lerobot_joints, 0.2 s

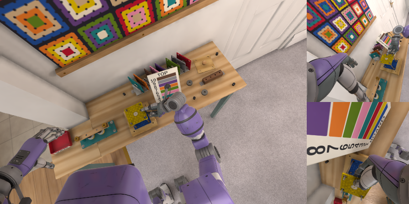R joints 46 19 -2 104 60 -95 132, 529 -113 117, 37 92 -15, -6 -14 -99, 2, tips 15 37 124, 24 54 125, 6 55 125, -10 42 56. L joints 107 60 -34 123 -92 93 -159, 441 198 406, 17 0 -98, -81 58 -14, 96, tips 15 12 123, 21 -106 124, 4 -106 125, -13 -107 122. Torso joints 426. Base. Camera 229 -174 926, 37 -1 -93, -42 -89 -16
{"right_j1.pos": 45.8, "right_j2.pos": 18.7, "right_j3.pos": -1.5, "right_j4.pos": 104.1, "right_j5.pos": 59.6, "right_j6.pos": -95.4, "right_j7.pos": 132.3, "right_grip.pos": 2, "right_thumb_x.pos": 14.9, "right_thumb_y.pos": 37.4, "right_thumb_z.pos": 124.0, "right_index_x.pos": 23.6, "right_index_y.pos": 54.3, "right_index_z.pos": 125.5, "right_middle_x.pos": 6.0, "right_middle_y.pos": 54.8, "right_middle_z.pos": 125.4, "right_ring_x.pos": -10.1, "right_ring_y.pos": 42.2, "right_ring_z.pos": 56.0, "left_j1.pos": 106.9, "left_j2.pos": 60.4, "left_j3.pos": -34.2, "left_j4.pos": 122.8, "left_j5.pos": -91.8, "left_j6.pos": 93.5, "left_j7.pos": -158.6, "left_grip.pos": 100, "left_thumb_x.pos": 15.1, "left_thumb_y.pos": 12.0, "left_thumb_z.pos": 123.1, "left_index_x.pos": 21.1, "left_index_y.pos": -105.7, "left_index_z.pos": 124.2, "left_middle_x.pos": 4.0, "left_middle_y.pos": -106.2, "left_middle_z.pos": 125.3, "left_ring_x.pos": -12.5, "left_ring_y.pos": -106.9, "left_ring_z.pos": 121.5, "t1.pos": 426.0, "forward.pos": 0.0, "left.pos": 0.0, "turn_left.pos": 0.0}

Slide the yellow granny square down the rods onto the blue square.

{"right_j1.pos": 45.4, "right_j2.pos": 19.3, "right_j3.pos": -5.2, "right_j4.pos": 103.7, "right_j5.pos": 54.3, "right_j6.pos": -94.4, "right_j7.pos": 131.9, "right_grip.pos": 0, "right_thumb_x.pos": 16.9, "right_thumb_y.pos": 51.3, "right_thumb_z.pos": 119.0, "right_index_x.pos": 21.9, "right_index_y.pos": 46.5, "right_index_z.pos": 122.6, "right_middle_x.pos": 5.5, "right_middle_y.pos": 48.2, "right_middle_z.pos": 122.4, "right_ring_x.pos": -10.1, "right_ring_y.pos": 42.2, "right_ring_z.pos": 55.9, "left_j1.pos": 106.8, "left_j2.pos": 60.4, "left_j3.pos": -34.2, "left_j4.pos": 122.8, "left_j5.pos": -91.8, "left_j6.pos": 93.5, "left_j7.pos": -158.6, "left_grip.pos": 100, "left_thumb_x.pos": 15.1, "left_thumb_y.pos": 12.0, "left_thumb_z.pos": 123.1, "left_index_x.pos": 21.1, "left_index_y.pos": -105.7, "left_index_z.pos": 124.2, "left_middle_x.pos": 4.0, "left_middle_y.pos": -106.2, "left_middle_z.pos": 125.3, "left_ring_x.pos": -12.5, "left_ring_y.pos": -106.9, "left_ring_z.pos": 121.5, "t1.pos": 426.0, "forward.pos": 0.1, "left.pos": -0.1, "turn_left.pos": 0.0}
